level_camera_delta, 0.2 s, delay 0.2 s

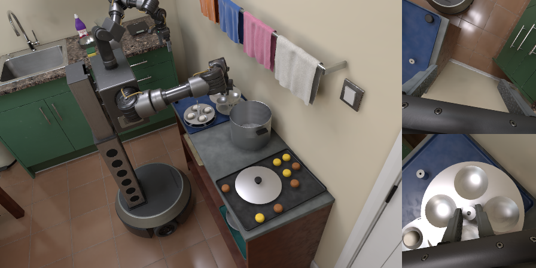R 14 1056 1426, 7 91 42, 99 0 -16, 24. L -338 876 1741, 0 100 0, -53 0 85, 110. Base. Camera 1184, -9 69 72, 99 12 0

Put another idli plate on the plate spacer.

R425431471500500501476 L500500500 B500500500
